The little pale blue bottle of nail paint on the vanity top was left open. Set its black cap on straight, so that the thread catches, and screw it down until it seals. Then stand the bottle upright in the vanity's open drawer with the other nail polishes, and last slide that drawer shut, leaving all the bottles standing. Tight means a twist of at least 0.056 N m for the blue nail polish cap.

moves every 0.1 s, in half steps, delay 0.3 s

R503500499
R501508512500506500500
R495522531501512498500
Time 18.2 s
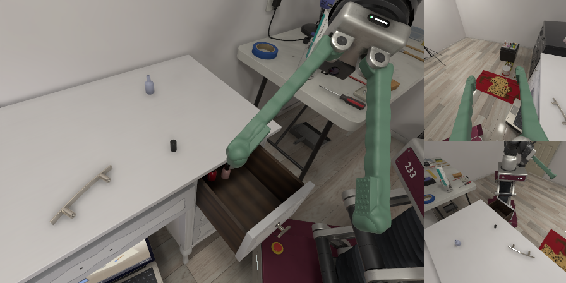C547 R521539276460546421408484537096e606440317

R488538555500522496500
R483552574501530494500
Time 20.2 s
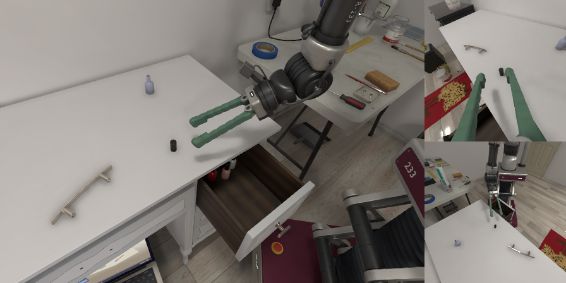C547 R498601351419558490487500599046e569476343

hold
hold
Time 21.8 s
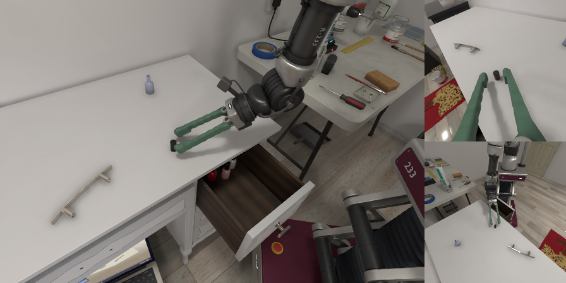C547 R489610353419558491489500599034e562486343

R498500499
hold
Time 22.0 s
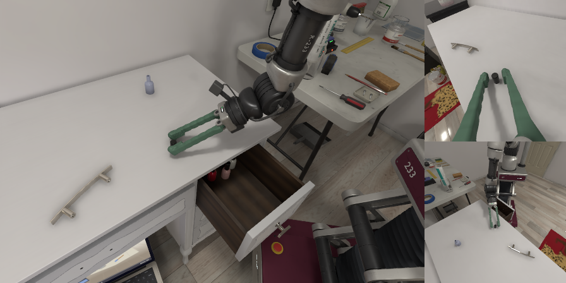C547 R486613353419558491489500599033e561490343

R503498499500502500468
hold
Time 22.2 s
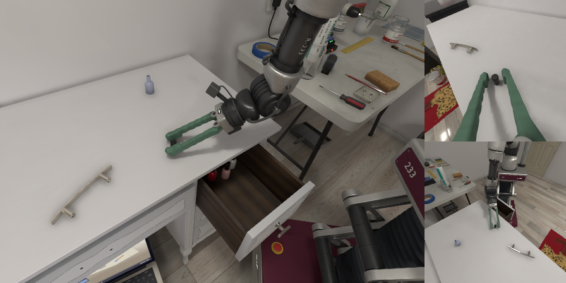C547 R484614353419558491489500599033e560491343

hold
hold
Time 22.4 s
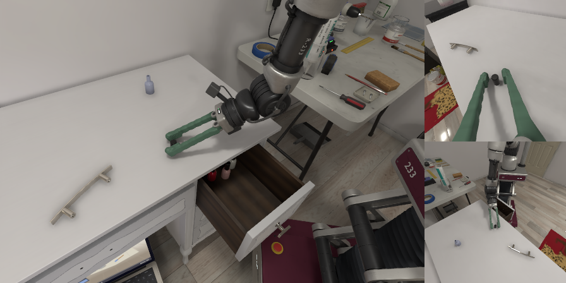C547 R484614353419558491489500599033e560491343

hold
hold
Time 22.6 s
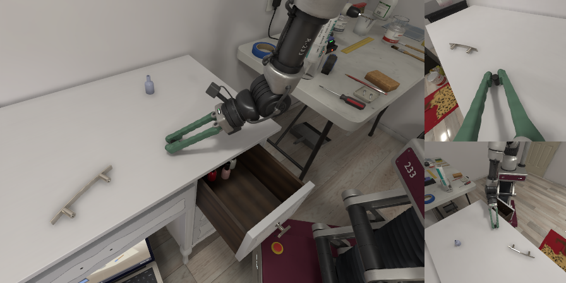C547 R484614353419558492490500599012e560491343

R500480509
R495460518
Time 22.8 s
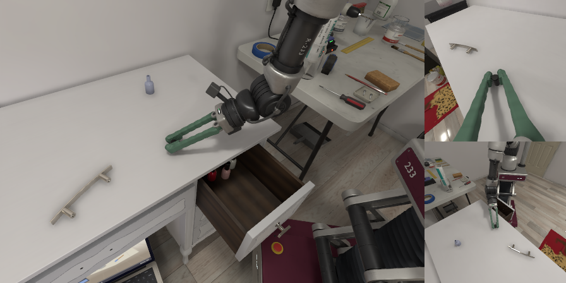C547 R484614353419558492490500599012e560491343

R488438532500498500500
R481430542502496501500
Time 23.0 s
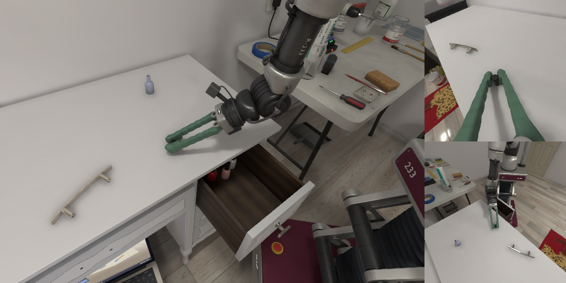C547 R484613353419558492490500599012e560491343

R475434559504494500500
R470446572506492501500
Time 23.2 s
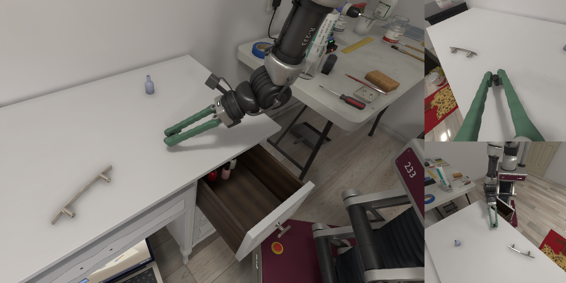C547 R483608355419558491490500599012e562488343

R465462583510490503500
R463480587512488504500
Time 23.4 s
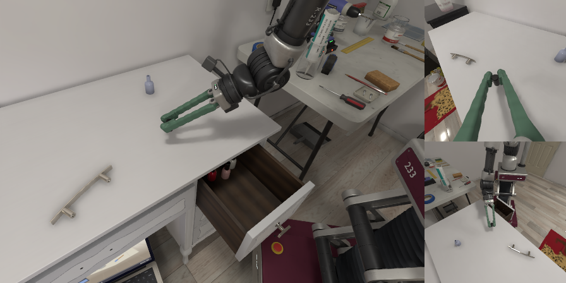C547 R481601361419558491488499599012e565483345

R461490586512488504500
R461492586512488504500
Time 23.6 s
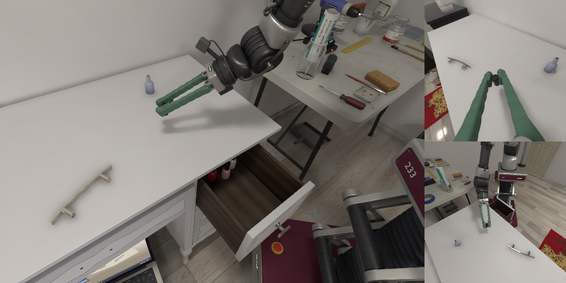C547 R477595369419558490485496599012e569480348

R462494588512486504500
R464494589512486504500
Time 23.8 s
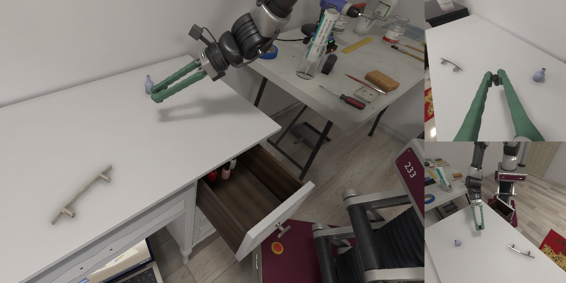C547 R472594379419558488480492598012e570483353

R466494581512488504500
R470494572512490504500
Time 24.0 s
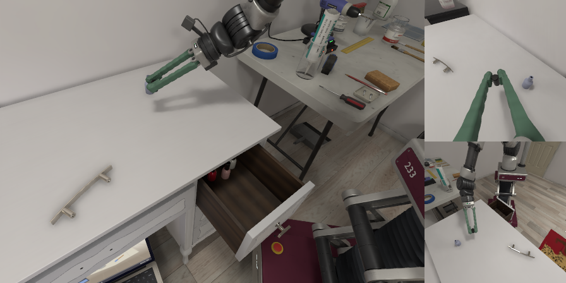C547 R467593388420558486475488596012e569488358

R480496553510494503500
R488498532505496503500
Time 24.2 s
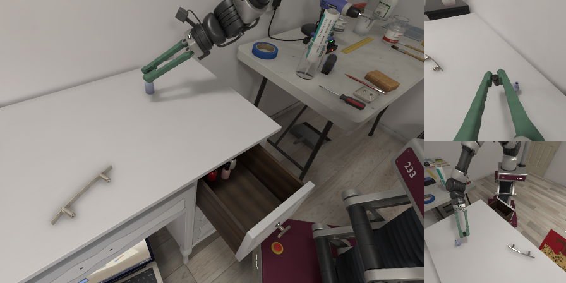C547 R463593398420558484469484594012e569495362

R495496513
hold
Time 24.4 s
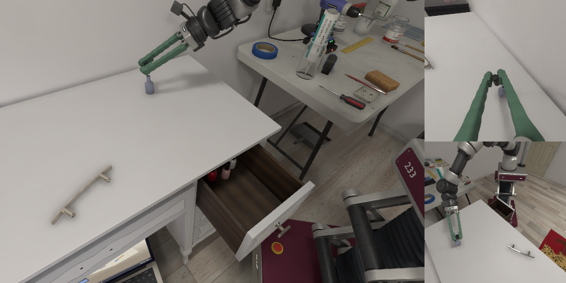C547 R460593406421558483466480592012e568503365

hold
hold
